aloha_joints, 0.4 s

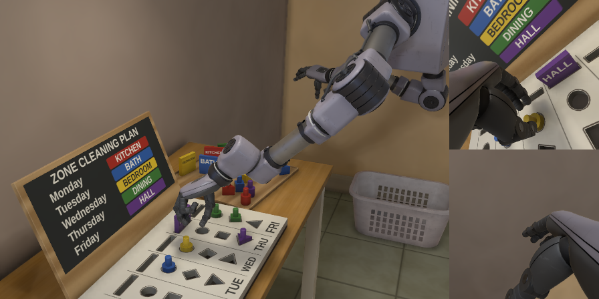R joints -13 18 128 155 49 -160, 482 -303 211, 52 -44 -74, 82 1 57, 96, tips 15 -12 123, 26 105 124, 5 106 125, -16 106 122, -40 102 103. L joints -44 72 87 10 -18 68, 338 675 100, -2 17 -98, -95 -30 -4, 26, tips 15 -26 124, 22 -67 125, 5 -67 125, -11 -40 66, -27 -38 59. Torso joints 569. Base. Camera -326 1542 745, 51 -77 -38, -83 -55 0
[-0.767, 1.256, 1.520, 0.178, -0.314, 1.191, 0.27, 0.015, -0.026, 0.124, 0.022, -0.067, 0.125, 0.005, -0.067, 0.125, -0.011, -0.040, 0.066, -0.027, -0.038, 0.059, -0.233, 0.322, 2.239, 2.705, 0.860, -2.798, 1.00, 0.015, -0.012, 0.123, 0.026, 0.105, 0.124, 0.005, 0.106, 0.125, -0.016, 0.106, 0.122, -0.040, 0.102, 0.103, 0.569, 0.000, 0.000, 0.000]

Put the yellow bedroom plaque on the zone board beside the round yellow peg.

[-0.536, 0.949, 1.797, 0.100, -0.742, 0.714, 0.27, 0.015, -0.026, 0.124, 0.022, -0.067, 0.125, 0.005, -0.067, 0.126, -0.012, -0.040, 0.065, -0.027, -0.038, 0.059, -0.233, 0.322, 2.238, 2.706, 0.860, -2.798, 1.00, 0.015, -0.012, 0.123, 0.026, 0.105, 0.124, 0.005, 0.106, 0.125, -0.016, 0.106, 0.122, -0.040, 0.102, 0.103, 0.569, 0.000, 0.000, 0.000]
